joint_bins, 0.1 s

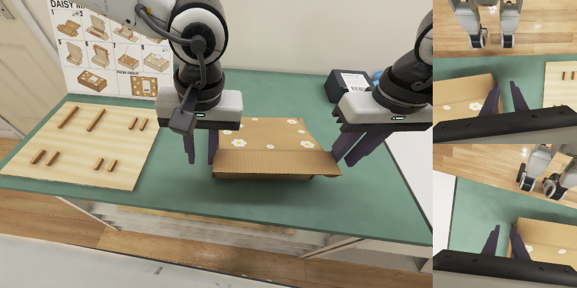R joints 111 51 -105 116 -79 88 55, 403 -223 891, 1 -5 -100, -14 99 -5, 29. L joints 129 20 -121 115 -60 66 86, 361 81 890, -1 5 -100, -14 99 5, 30. Torso joints 271. Base. Head 9 53. Camera 144 12 1233, 60 10 -79, 16 -99 0

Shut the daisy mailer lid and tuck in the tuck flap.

119 134 125 134 119 118 130 59 122 127 122 135 116 115 137 60 128 128 128 128 128 128
